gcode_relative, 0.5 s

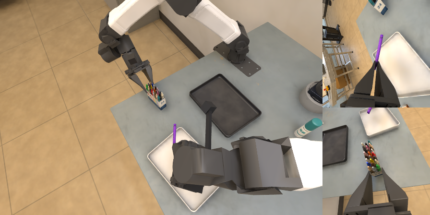R 430 -362 55, 5 73 -69, 100 -7 0, 29. L 487 -121 115, 34 -53 -77, -52 57 -63, 7. Camera 555 2 604, -18 -44 -88, -82 56 -11

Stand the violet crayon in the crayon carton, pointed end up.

T1 G91 G1 X0.0 Y0.0 Z0.0 A0.0 B0.0 C0.0 S28.1
T2 G91 G1 X-34.7 Y-69.1 Z35.7 A15.4 B-30.3 C-30.8 S0.0
